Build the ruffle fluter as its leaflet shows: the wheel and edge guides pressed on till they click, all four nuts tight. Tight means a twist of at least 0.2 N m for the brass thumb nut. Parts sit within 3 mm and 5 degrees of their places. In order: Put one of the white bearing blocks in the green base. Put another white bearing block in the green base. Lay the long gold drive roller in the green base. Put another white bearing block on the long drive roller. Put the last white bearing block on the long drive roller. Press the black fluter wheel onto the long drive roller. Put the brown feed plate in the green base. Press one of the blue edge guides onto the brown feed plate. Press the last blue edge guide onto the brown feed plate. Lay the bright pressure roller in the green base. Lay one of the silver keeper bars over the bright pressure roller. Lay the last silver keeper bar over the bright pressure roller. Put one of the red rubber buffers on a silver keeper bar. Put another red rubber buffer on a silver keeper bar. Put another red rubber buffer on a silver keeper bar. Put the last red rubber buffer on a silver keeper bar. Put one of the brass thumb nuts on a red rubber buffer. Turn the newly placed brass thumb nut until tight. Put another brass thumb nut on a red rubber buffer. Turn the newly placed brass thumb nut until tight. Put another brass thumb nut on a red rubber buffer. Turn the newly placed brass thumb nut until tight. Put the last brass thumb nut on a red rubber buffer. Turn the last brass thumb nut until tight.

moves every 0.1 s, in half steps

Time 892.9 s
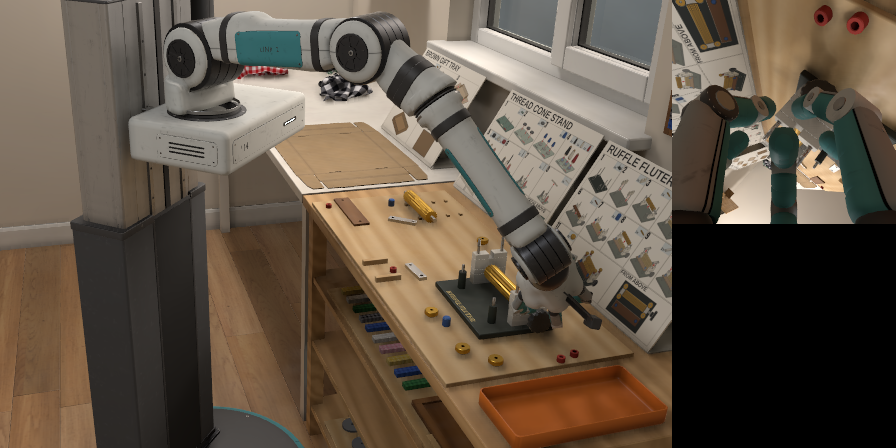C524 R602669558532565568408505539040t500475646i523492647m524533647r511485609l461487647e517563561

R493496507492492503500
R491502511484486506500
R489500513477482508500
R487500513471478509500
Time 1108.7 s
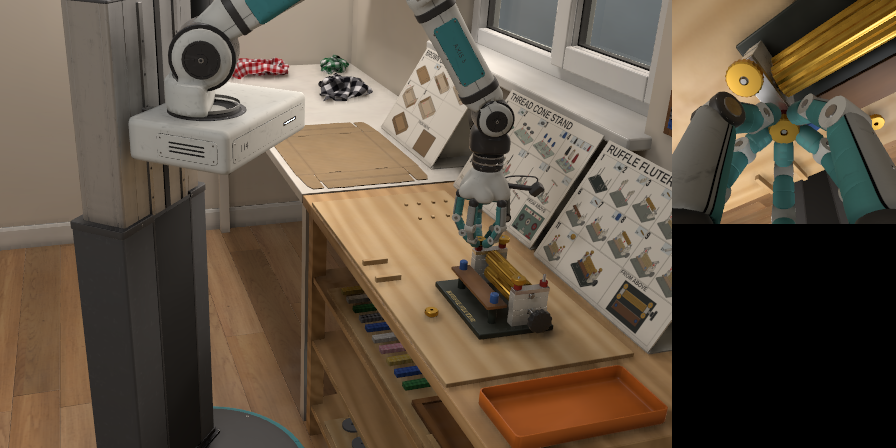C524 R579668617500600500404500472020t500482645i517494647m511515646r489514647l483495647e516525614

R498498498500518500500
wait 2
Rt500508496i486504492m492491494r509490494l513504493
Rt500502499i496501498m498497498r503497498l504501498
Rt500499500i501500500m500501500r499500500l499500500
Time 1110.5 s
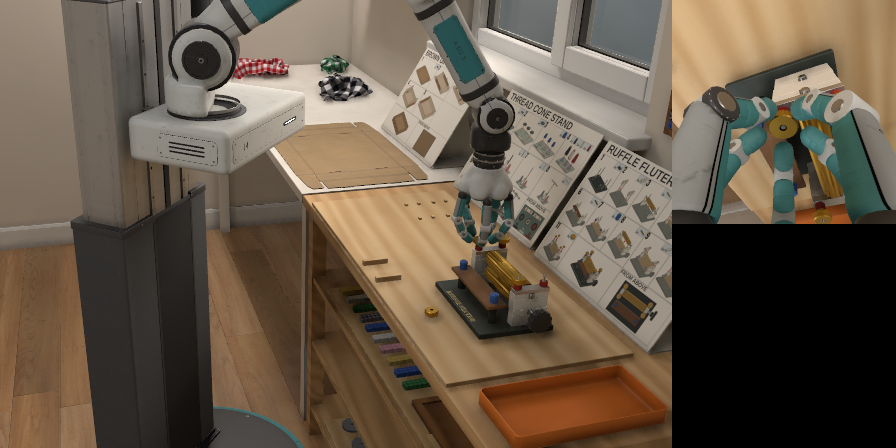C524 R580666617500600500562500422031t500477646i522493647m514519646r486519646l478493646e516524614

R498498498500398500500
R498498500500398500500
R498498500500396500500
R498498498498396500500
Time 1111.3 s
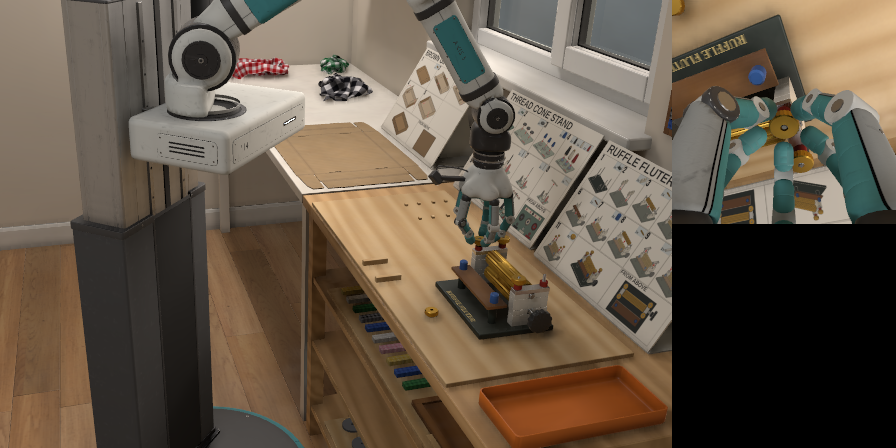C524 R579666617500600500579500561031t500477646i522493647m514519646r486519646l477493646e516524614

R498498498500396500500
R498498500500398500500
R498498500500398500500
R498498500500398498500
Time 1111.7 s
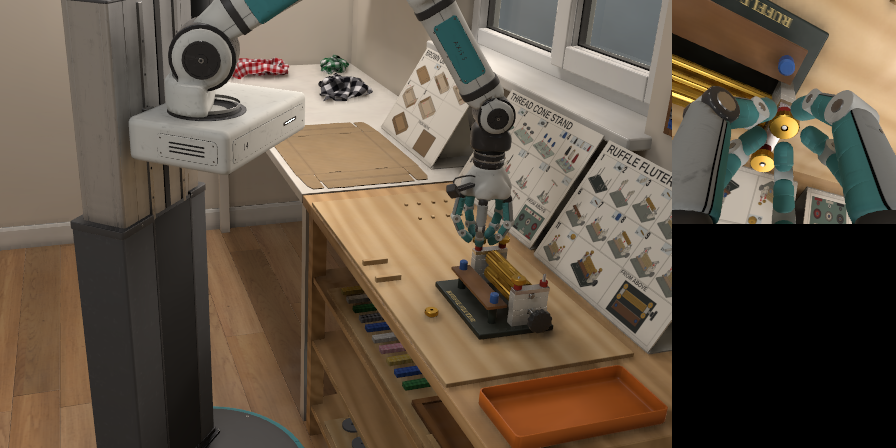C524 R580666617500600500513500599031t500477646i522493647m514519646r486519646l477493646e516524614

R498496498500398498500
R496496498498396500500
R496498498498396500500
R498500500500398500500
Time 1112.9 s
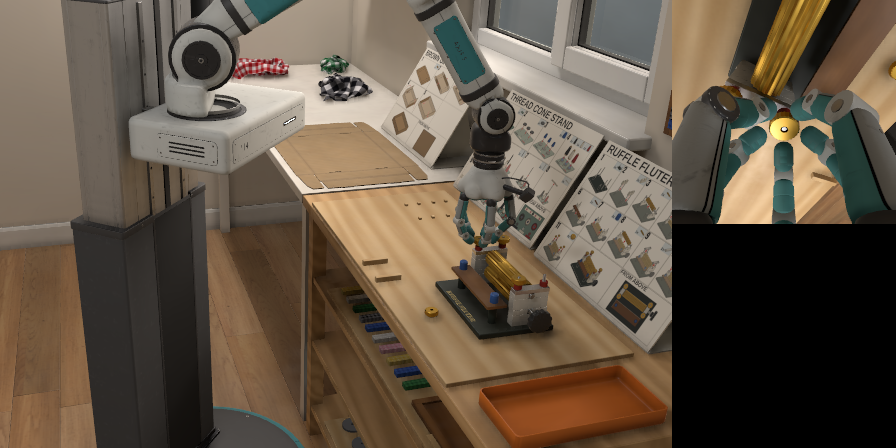C524 R579667617500600500402500521031t500477646i521493646m514519646r486519646l478493646e516524614

Rt500504500i495502500m497496500
Rr503496500l504501500
Rt500504500i498501500m497496500r503496500l505502500
R498498500500508500500t500504501i501500500m500500499r500500499l505502500
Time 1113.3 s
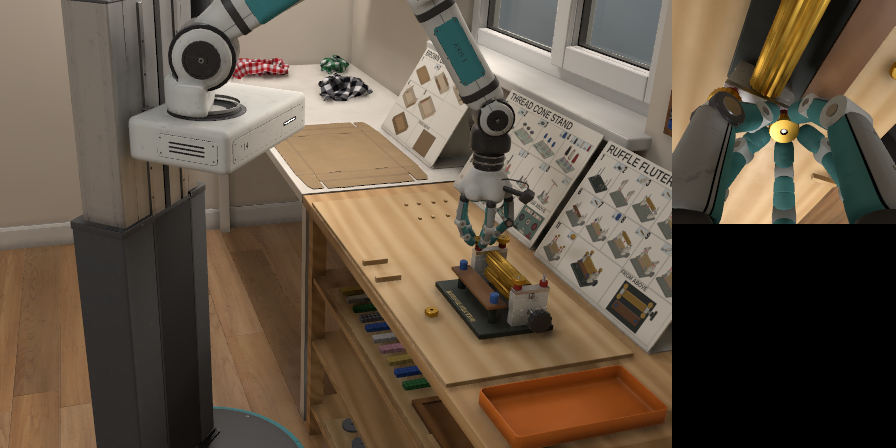C524 R579667617500600500402500522023t500481647i518494647m512516647r488516647l482494647e516524614

R498500500500546500500t500500499i497501499m498498499r502498499l502501499
R498500498500584500500t500504497i490503495m494492495r506492495l508502495
R496498498502600500500t500508495i484506491m489487492r509486492l513503492
R498498498502604498500t500512494i481507489m487484489r511484490l517505490
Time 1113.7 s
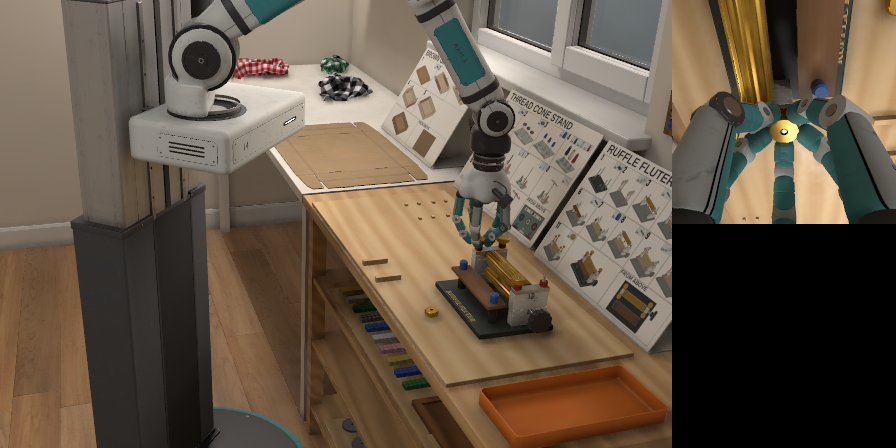C524 R579668617500600500433500574021t500482646i517494646m511514646r489515646l483494646e516524614

R498498498500604500500m488486489
R498498500500602500500
R498498500500602500500m487486490l517504490
R498498498500604500500
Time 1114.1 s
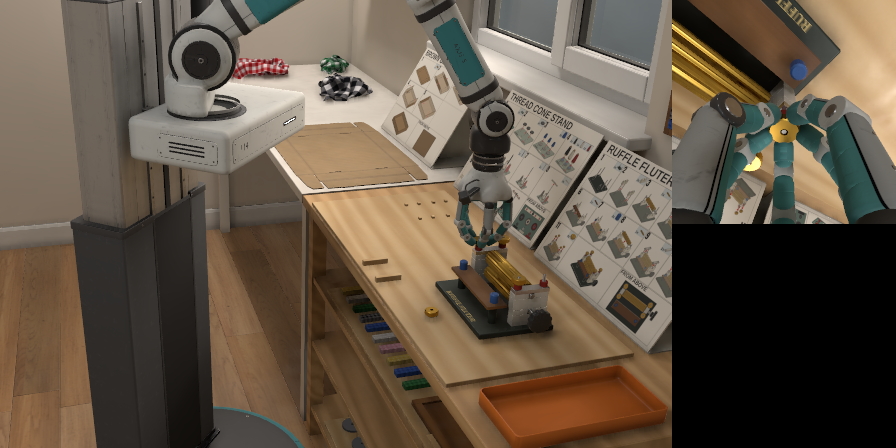C524 R579668617500600500504500600020t500482646i517494646m511514646r489515646l483495646e516524614

R498498498500604500500r511486490
R498498498500604500500
R498498500500602500500
R498498500500602500500
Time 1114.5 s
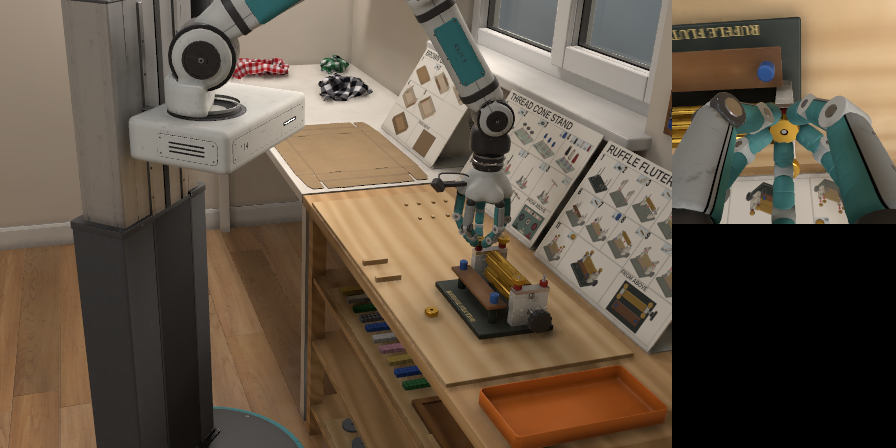C524 R579668617500600500573500568020t500482646i517494646m511514646r489515646l483494646e516524614

R500498498502604500500
R500498498502604498500
R498498498500602498500
R498498498500602500500
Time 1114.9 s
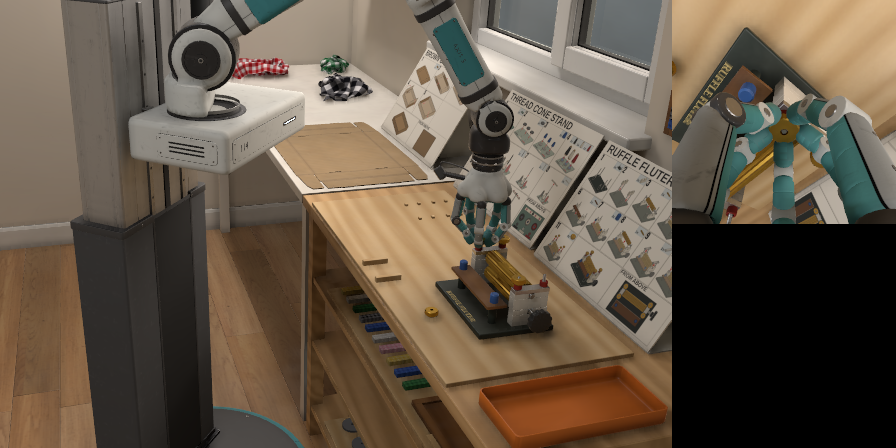C524 R579668617501600500600499497020t500482646i517494647m511514646r489514646l483494646e516524614

R500498498500604500500
R500498498500604500500
R498498498500602500500m487487489r512488490l516504490
R498498498502602500500
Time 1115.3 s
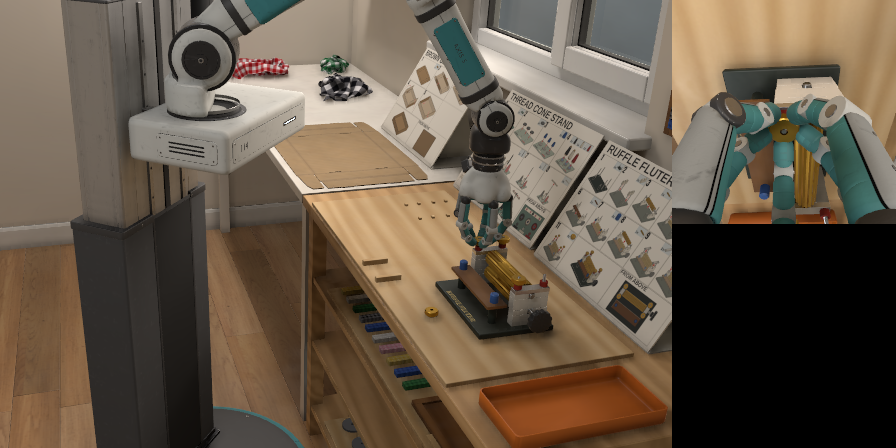C524 R579668617500600500569500428020t500482646i517494647m511514646r489515646l483494646e516525614

R498498498500604500500
R498498498500604500500
R498498498500602500500
R498498498500602500500
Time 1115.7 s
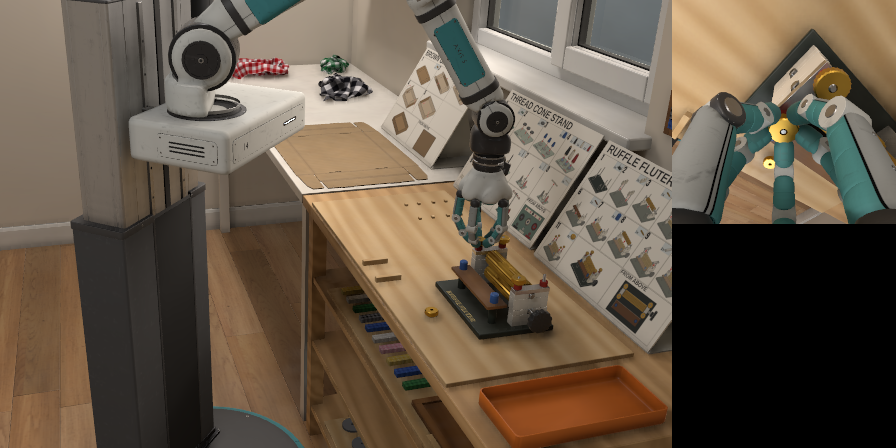C524 R579668617500600500498500400020t500482646i517495646m510514646r489515646l483493646e516525614

R498498498500602500500
R498498498500604500500
R498498498500604500500
R498498498500602500500
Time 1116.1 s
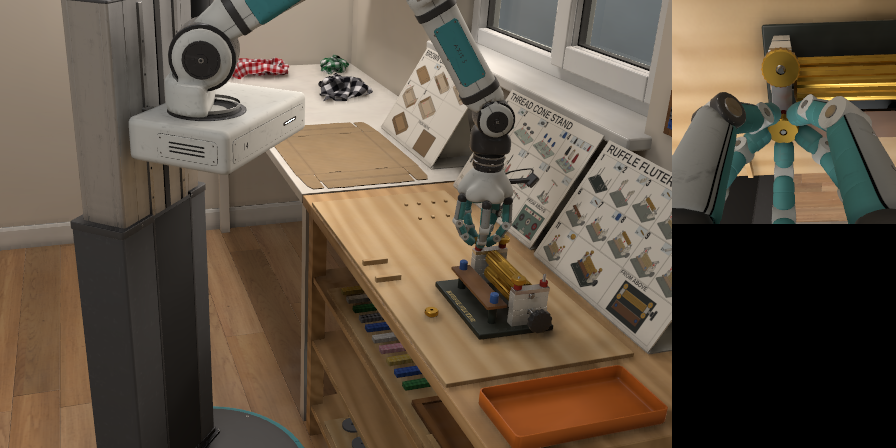C524 R579668617500600500428500430020t500482646i517495646m510514646r489515646l483493646e517525614

R498498500500602500500
R498498500500590500500t500512493m489486490r511487491l517506490
R498498500500552500500
hold
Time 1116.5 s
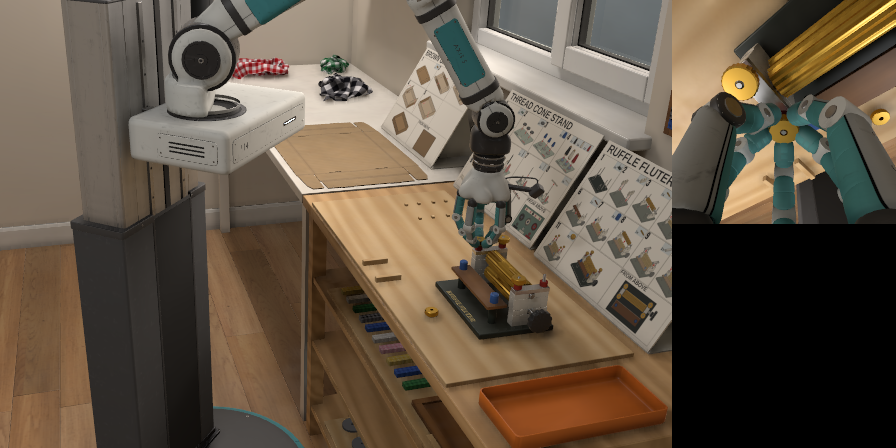C524 R579668617500600500403500475020t500482646i517495646m510514646r489515646l483494646e517525614

hold
Rt500510495i484504491m490487491r511488492l515505492
Rt500505498i492502497m495494497r505494497l507502497
R498496498t500499500i500501500m499500500r500499500l499500500
R498496498500492498500i501500500m500501500r500500499
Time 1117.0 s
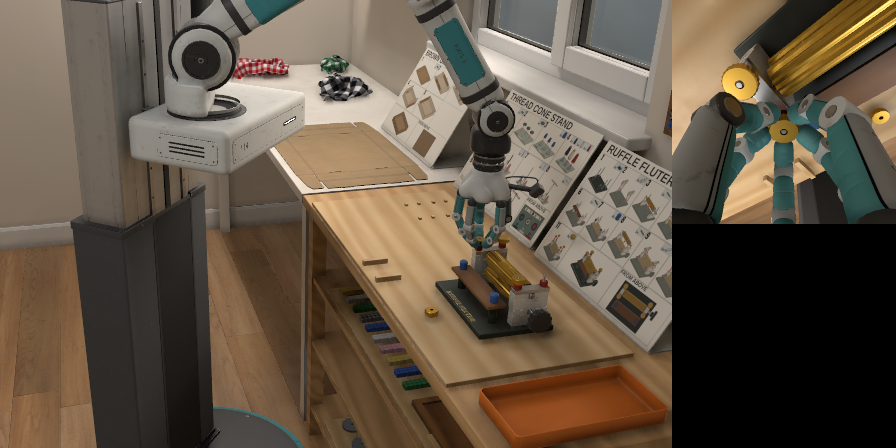C524 R579668617500600500403500474023t500481646i518495647m511516647r488516647l481494647e516525614

R498492498500454498500m500500499r500501499
R498488500500416500500t500500499i501500499m501500499r500501499l500500499
R498490498500400500500t500498499i501499499m501501499r500501499l499500499
R498496498500396500500t500497500i502499500m502502500r499502500l498499500
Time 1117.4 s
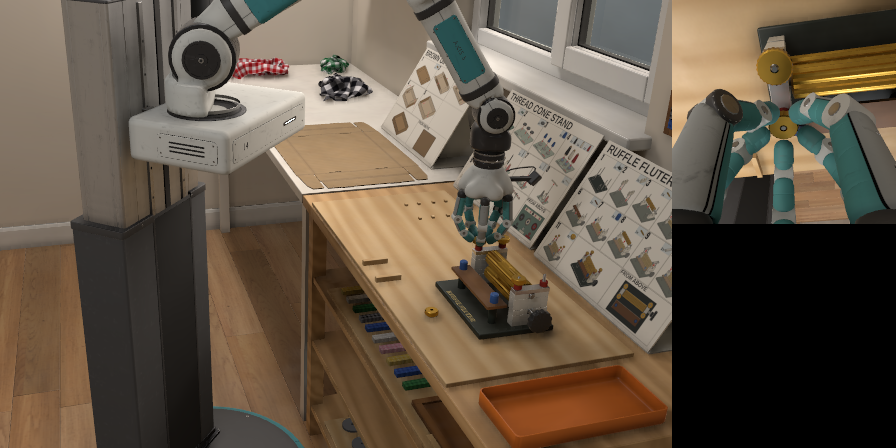C524 R580666617500600500436500423025t500480645i519494646m512517646r488517646l481493646e516524614

R496498498500396500500m502502500
R496498500500398500500t500498501i503499500m502502500l498500500
R498498500500398500500i503499500l498500500
R498498498500396500500i502499500r499501500
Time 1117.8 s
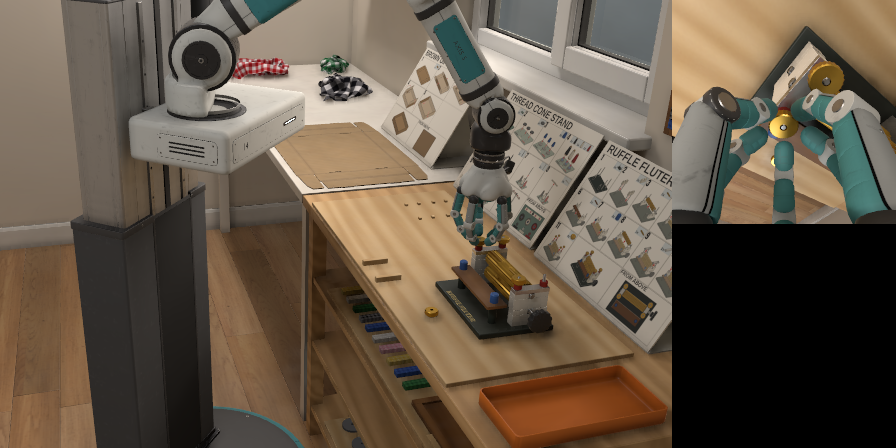C524 R580666617500600500509500400030t500477646i522493646m514519646r487519646l478493646e516524614

R498498498500396498500t500499500
R498498498500398498500
R498498500500398500500
R498498500500398500500
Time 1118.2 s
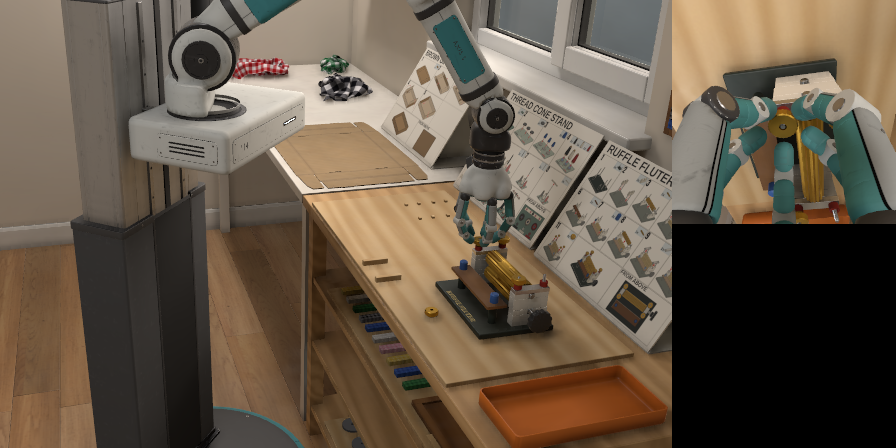C524 R580666617500600500576500435031t500476646i523493647m514519646r486519646l478493646e516524614

R498498498500396500500
R496498498500396500500
R496498498498398500500
R498498498498398500500
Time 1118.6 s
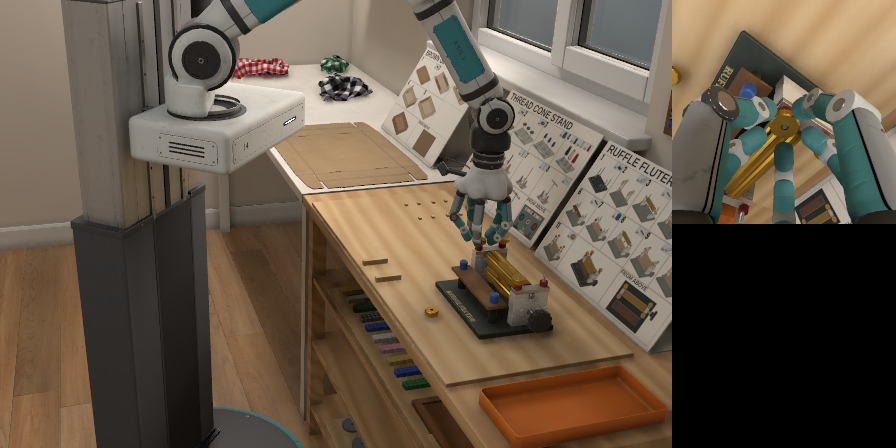C524 R579666617500600500600500507031t500476646i523493647m514519646r486519646l478493646e516524614

R498498500500398500500
R498498500500398500500
R498498498500396500500
R498498498500396500500
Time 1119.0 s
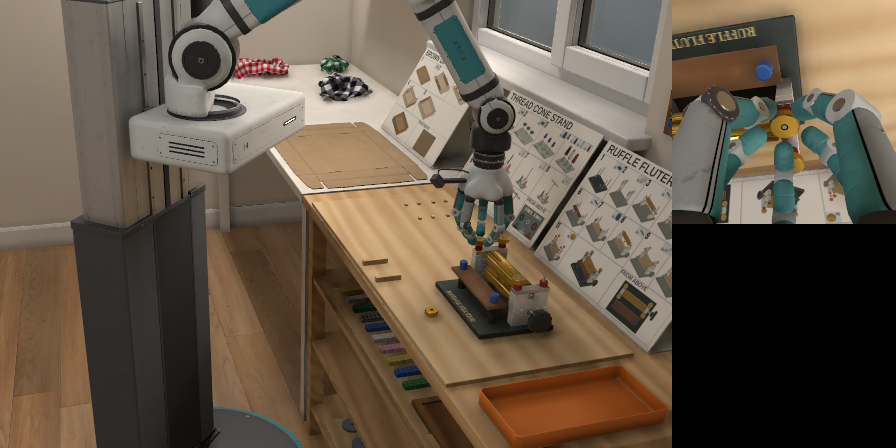C524 R579666617500600500566500575031t500476646i523493647m514519646r486519646l478493646e516524614

R498498498500398498500
R498498500500398498500
R498498500500398500500
R498498500500396500500
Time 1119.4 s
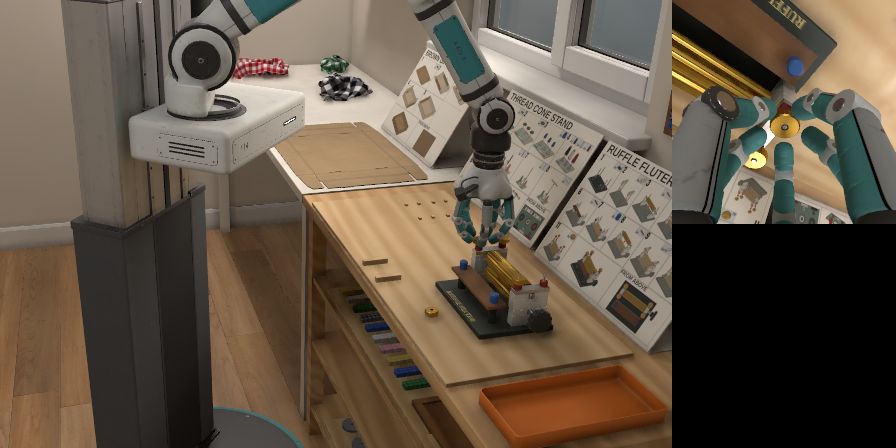C524 R580666617500600500494500600031t500476646i523493647m514519646r486519646l478493646e516524614

R498498498500396500500
R496496498500398500500
R496498498500398498500
R498498498500398498500
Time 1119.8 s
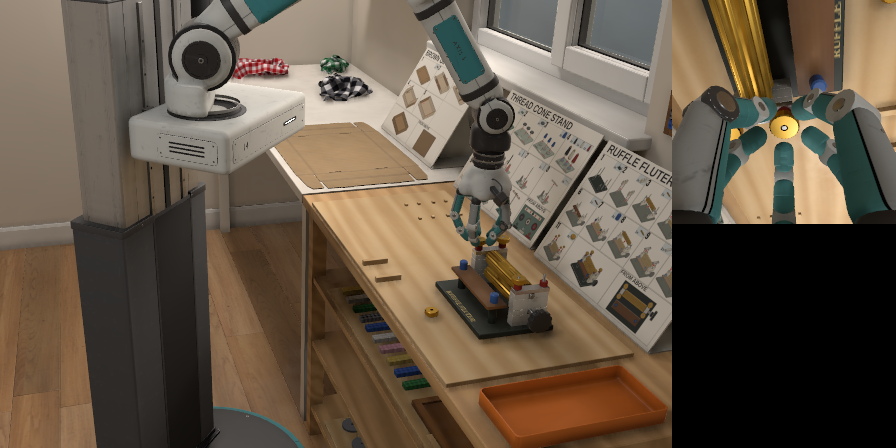C524 R579666617501600501426500567031t500476646i523493647m514519646r486519646l478493646e516524614

R498498498498396500500
R498498500498410500500
R498498500500450500500
R498498498502484500500
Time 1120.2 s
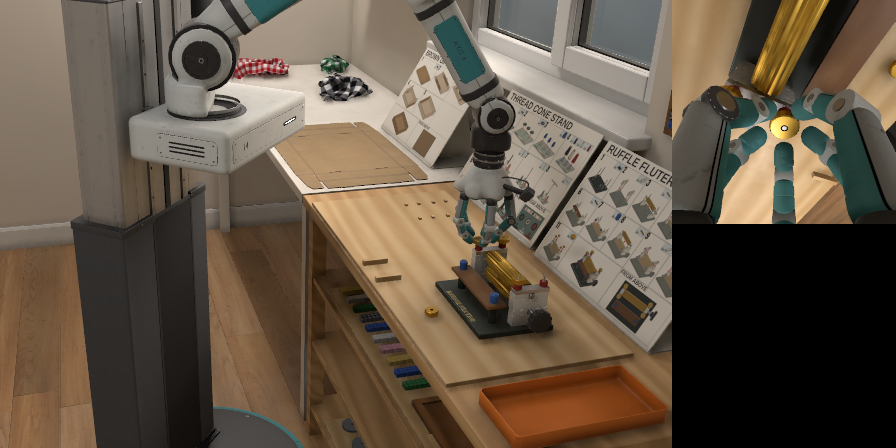C524 R580666617500600500402500521031t500476646i523493647m514519646r486519646l478493646e516524614

hold
hold
R498502500t500501500i498500500m499499500r501499500l501501500
R496508500t500504500i495501500m497497500r502497500l504501500
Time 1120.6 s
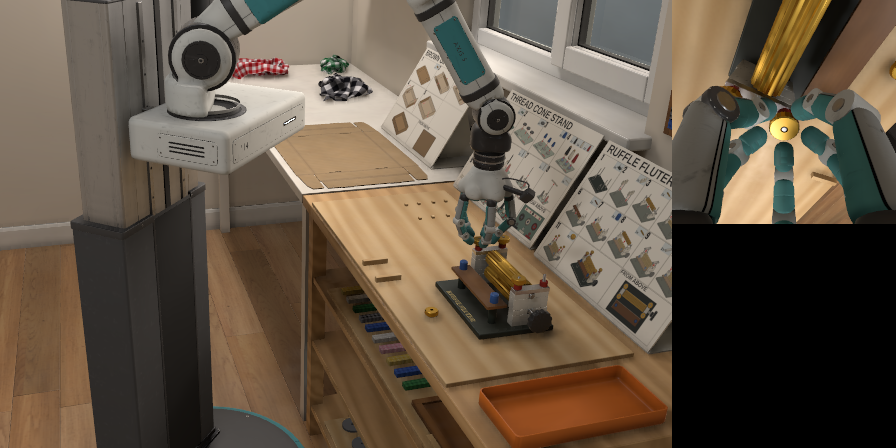C524 R579667617500600501402500521030t500477646i522493647m514519646r486519646l478493646e516524614

hold
R498500500t500504501i495502500m497496501r503497501l504501501
R498496500500502498500t500504500i495502499m498496500r503497500l504501500
R498498500500510498500t500505500i500500499m500499500r503496500l505502500
